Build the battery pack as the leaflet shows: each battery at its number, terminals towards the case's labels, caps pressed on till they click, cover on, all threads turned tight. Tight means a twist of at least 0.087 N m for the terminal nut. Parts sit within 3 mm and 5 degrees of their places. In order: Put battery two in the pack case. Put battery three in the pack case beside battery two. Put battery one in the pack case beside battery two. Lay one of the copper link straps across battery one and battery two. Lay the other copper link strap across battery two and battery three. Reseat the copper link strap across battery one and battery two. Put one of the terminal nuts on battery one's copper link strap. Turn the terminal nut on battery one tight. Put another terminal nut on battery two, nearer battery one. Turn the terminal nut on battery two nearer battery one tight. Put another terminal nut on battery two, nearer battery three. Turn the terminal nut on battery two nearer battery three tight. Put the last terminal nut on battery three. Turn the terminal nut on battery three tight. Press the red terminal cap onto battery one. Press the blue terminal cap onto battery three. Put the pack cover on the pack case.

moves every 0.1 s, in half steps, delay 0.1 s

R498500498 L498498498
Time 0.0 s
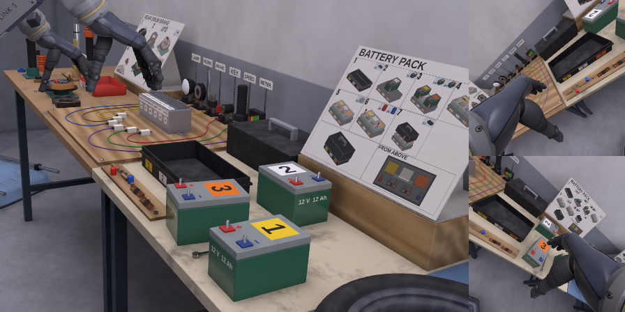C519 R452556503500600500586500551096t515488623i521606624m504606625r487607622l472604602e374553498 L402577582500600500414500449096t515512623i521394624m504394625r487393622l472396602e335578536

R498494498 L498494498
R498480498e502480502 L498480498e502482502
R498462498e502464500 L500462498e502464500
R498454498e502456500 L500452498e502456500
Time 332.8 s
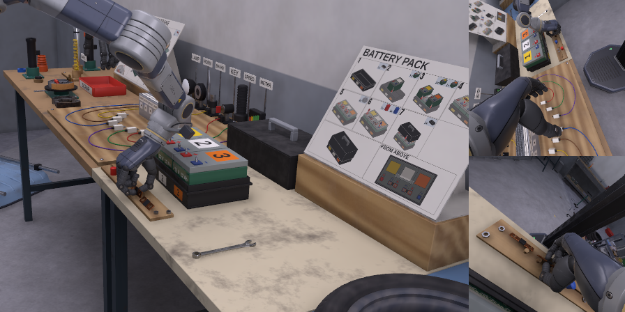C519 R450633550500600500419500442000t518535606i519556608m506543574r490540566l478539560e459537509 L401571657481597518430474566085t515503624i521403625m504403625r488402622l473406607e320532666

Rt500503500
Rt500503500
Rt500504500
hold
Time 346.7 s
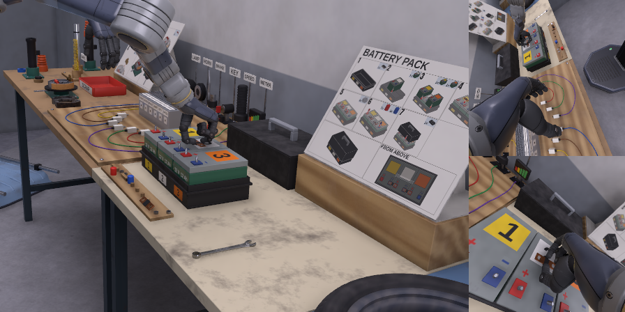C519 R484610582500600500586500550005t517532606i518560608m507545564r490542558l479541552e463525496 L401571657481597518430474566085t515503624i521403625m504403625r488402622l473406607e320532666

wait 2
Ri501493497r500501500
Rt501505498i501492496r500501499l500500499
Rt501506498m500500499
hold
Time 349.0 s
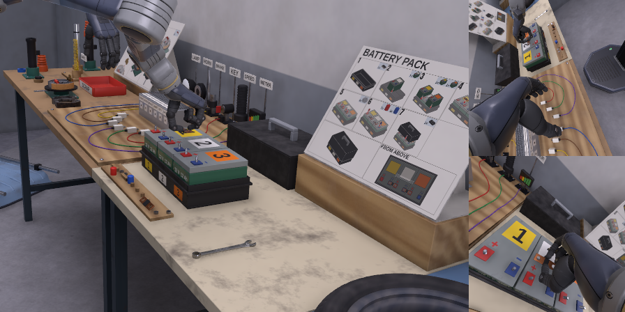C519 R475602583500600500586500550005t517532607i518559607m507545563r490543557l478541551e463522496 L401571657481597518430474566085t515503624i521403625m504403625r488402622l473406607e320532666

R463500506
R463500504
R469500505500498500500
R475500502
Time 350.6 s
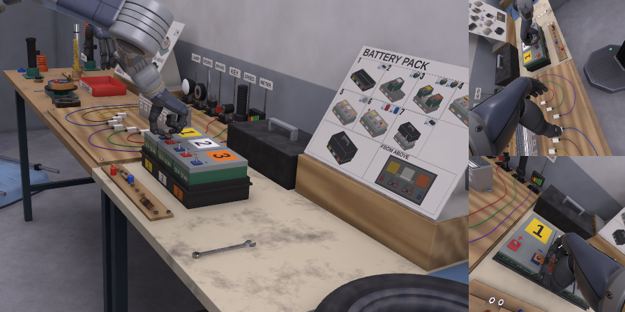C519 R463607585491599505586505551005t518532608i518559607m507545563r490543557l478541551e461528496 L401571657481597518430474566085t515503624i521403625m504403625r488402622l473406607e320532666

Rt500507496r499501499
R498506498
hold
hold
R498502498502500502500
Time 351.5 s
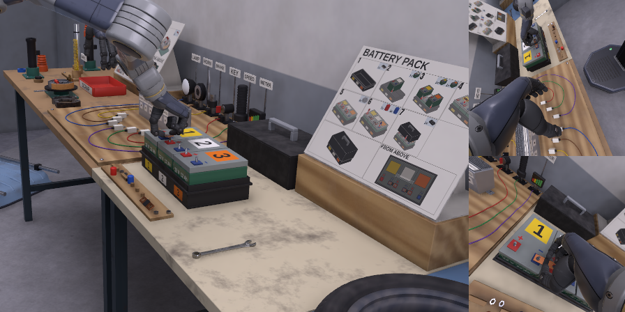C519 R464607586488599509585505552005t517531608i518559607m507545563r489543556l478541551e461529494 L401571657481597518430474566085t515503624i521403625m504403625r488402622l473406607e320532666

R498504498506498503500
R498506498
R500506498
hold
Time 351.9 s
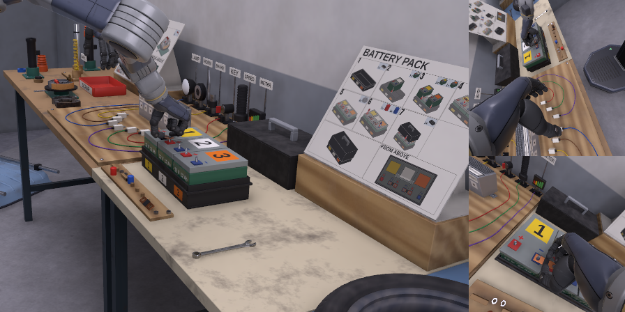C519 R464608585486598512584505554005t518531608i518559607m507545563r489543556l478541551e460529491 L401571657481597518430474566085t515503624i521403625m504403625r488402622l473406607e320532666

hold
hold
R498502500
R498504500
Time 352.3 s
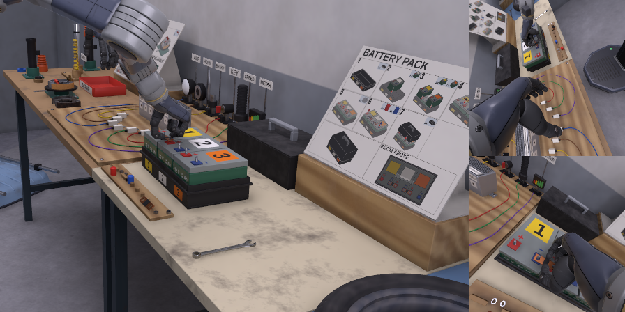C519 R464609585486598512584505554005t518532608i518559607m507545563r489543556l478541551e460529491 L401571657481597518430474566085t515503624i521403625m504403625r488402622l473406607e320532666

hold
R498500498
R498500498
hold
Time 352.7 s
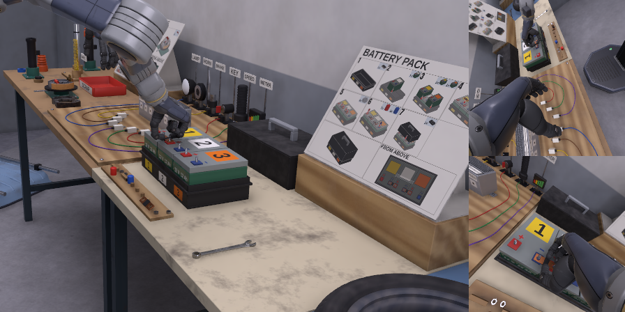C519 R464609585486598512584505554005t518532607i518559607m507545563r489543556l478541551e460530491 L401571657481597518430474566085t515503624i521403625m504403625r488402622l473406607e320532666

Rt499506497i501495498
Rt500502499i501498499
Rt500499500i500501500
Rt500497500i499502500
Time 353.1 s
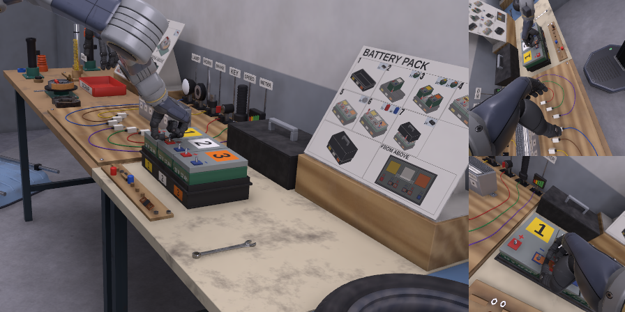C519 R464609585486598512584505554005t517532607i519559607m507545563r489543556l478541551e460530491 L401571657481597518430474566085t515503624i521403625m504403625r488402622l473406607e320532666

Rt500495502i499504500
Rt500495500i499507500m500499503r500498502l500499502
Rt500497499m500500506r500499503l501497503
Rm500500506r500498507l501498505
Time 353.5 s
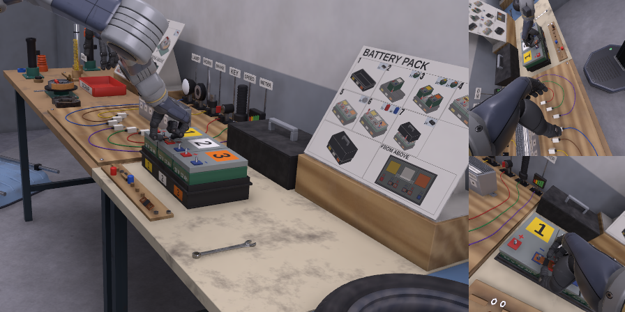C519 R464609585486598512584505554013t517527608i518565607m507544565r490542557l478541552e460530491 L401571657481597518430474566085t515503624i521403625m504403625r488402622l473406607e320532666

Ri500502500m500500506r500500504l501499503
Rm500499505r500499503l500500502
Rm500499504r500500502l500500502
hold
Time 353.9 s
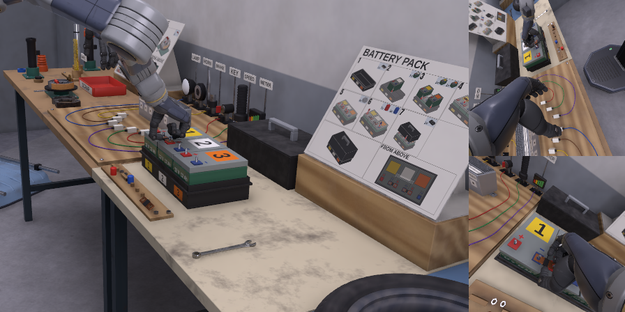C519 R464609585486598512584505554014t517526607i517567607m507543572r490541562l478539556e460530491 L401571657481597518430474566085t515503624i521403625m504403625r488402622l473406607e320532666

Rr500500502
R498498498498500498500t500501499r500499503l501500502
R498492498493500491500t500503499i500498500r500499501l501500501
R498482500486500484500t500501500i500500501m500500501r500499502l501500502
R498468498485500481500t500502500i500498500m499500500r501500500l500501500e517478533
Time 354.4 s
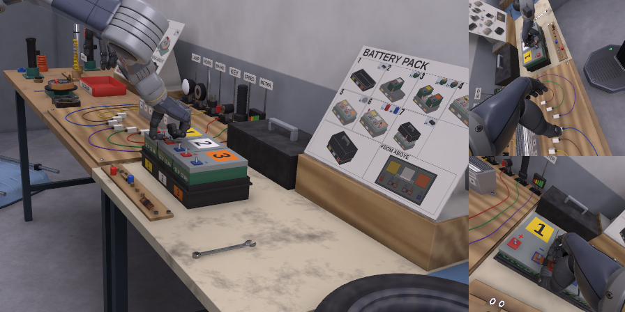C519 R464608585491599508584503554013t517528606i517567607m507543574r490540565l479539559e461529494 L401571657481597518430474566085t515503624i521403625m504403625r488402622l473406607e320532666

R496458487486500486500t500499500i500500501m500500501r500500501l500500501
R490470448491500492500
R486488411496502497500t500499500e486480427
R485496392i500500499e475478407
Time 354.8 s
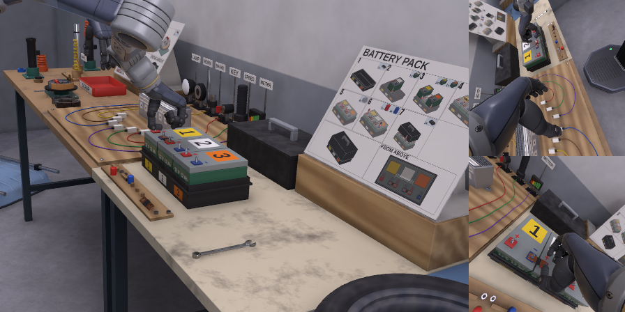C519 R463602580500600500584500554012t517527606i517567608m506543574r490540566l479539560e462525493 L401572657481597518430474566085t515503624i521403625m504403625r488402622l473406607e320532666

R486500390500504500500i500500499e466478401
R485502392500504500500e457474404
R485502396e450466409
R485506396500502500500e441466413
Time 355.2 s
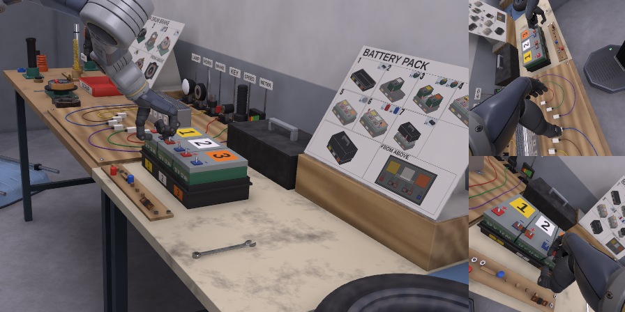C519 R460602554500600501586499551013t517527606i517567607m507543575r490540566l479539560e451518466 L401571656481597518430474566085t515503624i521403625m504403625r488402622l473406607e320532666

R484516400500504500500
R487540421500504502500
R491566446
R496578473498502500500e475552494
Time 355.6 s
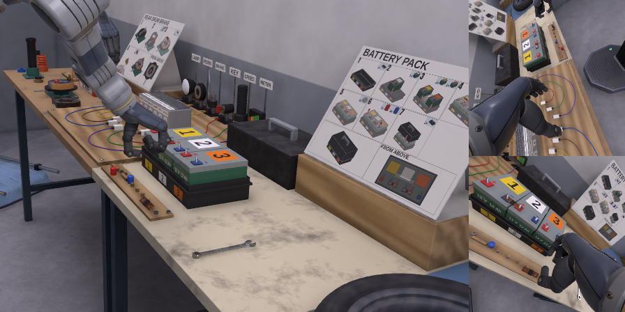C519 R458606536500600501587499549013t517527606i517567607m507543575r490540566l479539560e441516454 L401571656481597518430474566085t515503624i521403625m504403625r488402622l473406607e320532666

R499578492498504500500e487560508
R498562500e490550511
R498540500
R498518500
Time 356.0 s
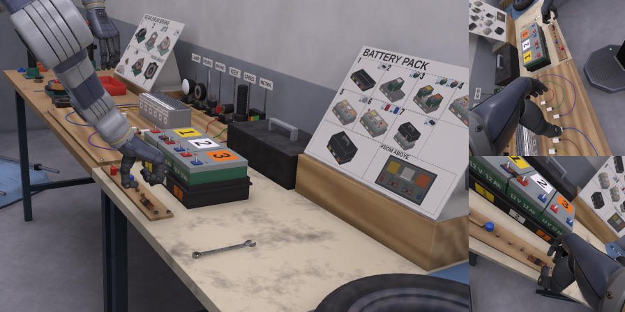C519 R458622533500600500588500548013t517527606i517567607m507543575r490540566l479539560e436528454 L401571657481597518430474566085t515503624i521403625m504403625r488402622l473406607e320532666

R498504498
hold
hold
hold
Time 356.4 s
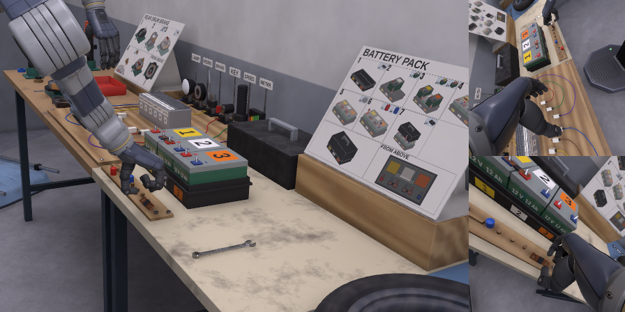C519 R458625533500600500588500548013t517527606i517567607m507543575r490540566l479539560e435530454 L401571657481597518430474566085t515503624i521403625m504403625r488402622l473406607e320532666

hold
hold
R500498500
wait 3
R502514502502496500500t500501500i500499500
R505526505502494500500
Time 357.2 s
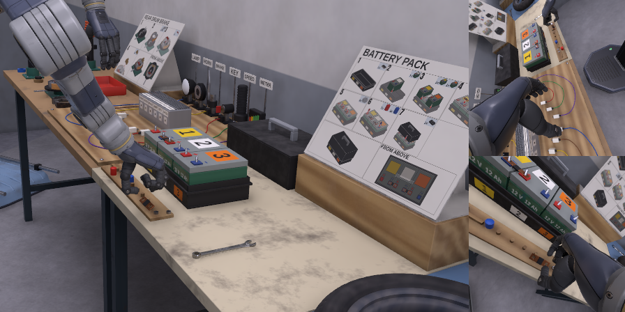C519 R458625533500600500588500548013t517527606i517567607m507543575r490540566l479539560e435530455 L401571657481597518430474566085t515503624i521403625m504403625r488402622l473406607e320532666

R504530503500494500500
R502526502
R496518499500498498500e482520497
R492508497e475518492
